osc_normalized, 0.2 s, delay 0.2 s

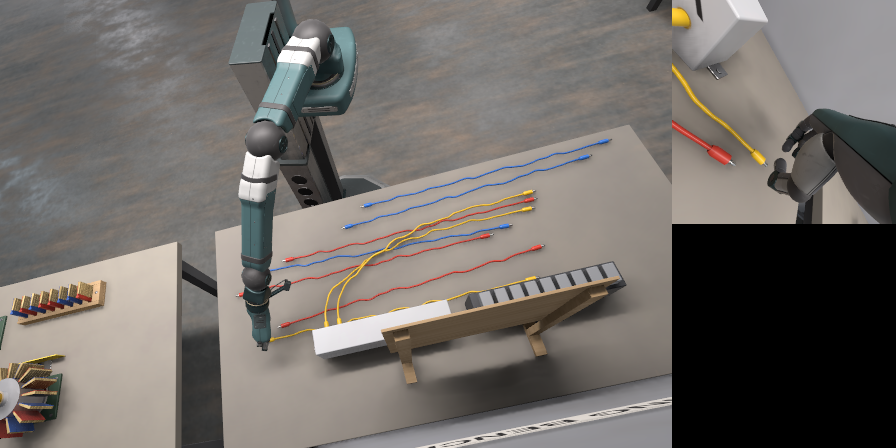R -97 -730 879, -32 -7 -94, 20 -98 0, 6, tips 18 32 106, 18 62 108, 7 43 74. Base. Camera 355 -875 2004, -21 41 -89, 98 11 -18

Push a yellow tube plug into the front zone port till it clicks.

[-0.003, -0.002, -0.001, 0.000, 0.000, 0.000, 0.88, 0.000, 0.000, 0.000, 0.000, 0.000, 0.000, 0.000, 0.000, 0.000, -0.157, -0.003, 0.058]
